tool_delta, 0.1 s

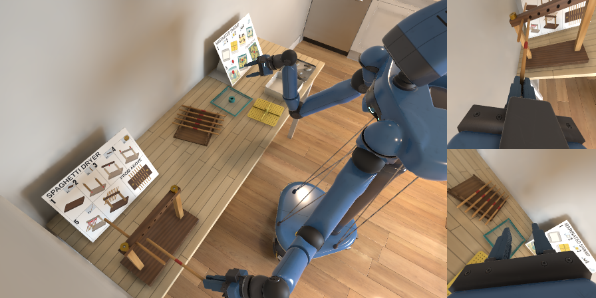R 160 915 1170, -77 57 29, -23 -66 71, 44. L -12 966 184, -84 50 20, 47 50 73, 9. Base. Camera 1234, 3 81 59, 100 -4 0

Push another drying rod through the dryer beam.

R499501501 L507501507500500500491 B500500500
